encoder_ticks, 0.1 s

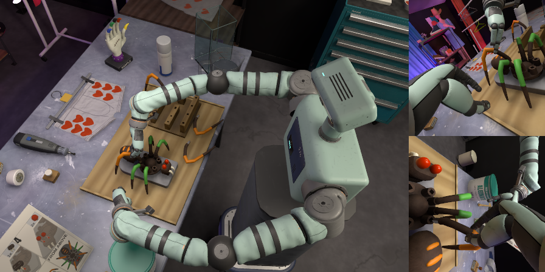R joints 81 26 -66 40 138 -69 -81, 644 -41 1136, 46 15 -87, -30 95 1, 3, tips 13 28 105, 13 49 106, 5 37 55. L joints 72 38 -62 45 145 -62 -29, 637 124 1124, -5 -40 -92, -63 73 -28, 12, tips 13 -22 104, 13 -57 106, 6 -37 62. Torso joints 402. Base. Camera 401 546 2173, -2 -55 -83, -100 -3 5
2968,2347,1303,2503,3615,1258,1129,3,13,28,105,13,49,106,5,37,55,2866,2477,1342,2555,3695,1347,1716,12,13,-22,104,13,-57,106,6,-37,62,402,0,0,2048

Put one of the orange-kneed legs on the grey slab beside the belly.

2966,2354,1302,2515,3613,1261,1132,0,14,36,103,15,41,104,5,37,55,2866,2477,1341,2556,3694,1347,1717,12,13,-22,104,13,-57,106,6,-37,62,402,0,0,2048
